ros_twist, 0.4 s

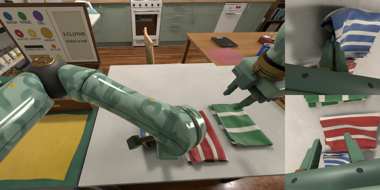R 465 -288 945, 17 1 -98, -97 -18 -17, 45. L 387 -60 830, 32 1 -95, 95 0 32, 3. Base. Head 0 46. Camera 220 0 1217, 70 0 -72, 0 -100 0

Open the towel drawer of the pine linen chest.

right_twist: {linear: {x: 0.000, y: 0.000, z: 0.000}, angular: {x: 0.00, y: 0.00, z: 0.00}}
right_gripper: {position: 0.045}
left_twist: {linear: {x: 0.005, y: 0.000, z: 0.011}, angular: {x: 0.00, y: 0.00, z: 0.00}}
left_gripper: {position: 0.000}
cmd_vel: {linear: {x: 0.000, y: 0.000}, angular: {z: 0.000}}
head: {pan: 0.00, tilt: 0.00}
